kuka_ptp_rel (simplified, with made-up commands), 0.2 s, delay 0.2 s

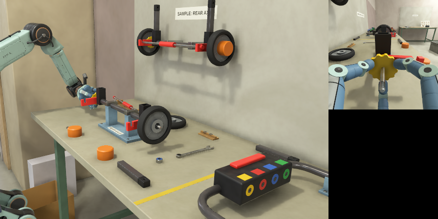R joints -14 44 97 -79 98 -87, 473 -120 101, 1 -100 -1, -87 0 -50, 41, tips 0 -27 146, 25 15 145, -26 15 145. Torso joints 157. Base. Camera -109 -1444 422, 58 77 -25, 80 -60 2

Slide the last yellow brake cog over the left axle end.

PTP_REL {A1 -0.07, A2 0.02, A3 -0.03, A4 0.05, A5 0.05, A6 0.00}
GRIP(51.0)
SET_thumb({thumb_x 0.0, thumb_y -18.1, thumb_z 4.9})
SET_index({index_x 19.0, index_y 10.9, index_z 6.5})
SET_middle({middle_x -19.0, middle_y 10.5, middle_z 6.5})
